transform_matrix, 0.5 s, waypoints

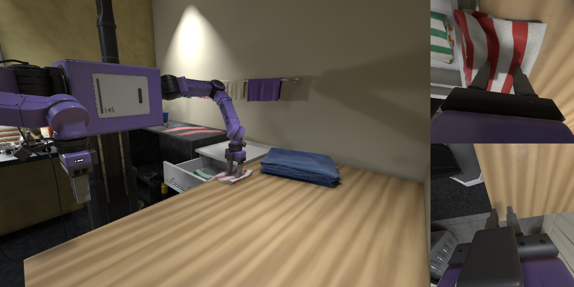R 319 -228 967, 1 0 -100, 100 -7 0, 22. L 371 399 836, 0 0 -100, 100 -8 0, 50. Base. Camera 876 -351 1230, -62 74 -26, 76 65 1
right matrix: 0.070 0.998 0.005 0.319 0.998 -0.070 0.001 -0.228 0.001 0.005 -1.000 0.967; gripper: 0.022
left matrix: 0.077 0.997 -0.001 0.371 0.997 -0.077 -0.001 0.399 -0.001 -0.001 -1.000 0.836; gripper: 0.050
base: 0.000 0.000 0.000

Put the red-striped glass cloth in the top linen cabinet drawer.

right matrix: 0.070 0.998 0.005 0.322 0.998 -0.070 0.000 -0.227 0.000 0.005 -1.000 0.967
left matrix: 0.133 0.991 -0.001 0.388 0.991 -0.133 0.006 0.376 0.006 -0.002 -1.000 0.835
base: 0.002 0.000 0.056
